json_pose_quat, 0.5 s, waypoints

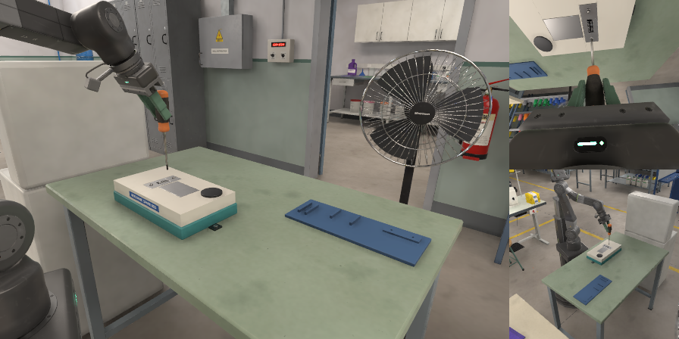R 422 166 238, 51 15 -85, -28 96 0, 32. Base. Camera 200 -625 371, 50 80 -33, 85 -53 1
{"arm": {"position": [0.422, 0.166, 0.238], "rotation": [0.274, -0.134, 0.951, 0.041], "gripper": 0.032}, "base": [0.000, 0.000, 0.000]}

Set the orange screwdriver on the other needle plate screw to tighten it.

{"arm": {"position": [0.373, 0.150, 0.228], "rotation": [0.266, -0.235, 0.932, 0.070], "gripper": 0.001}}
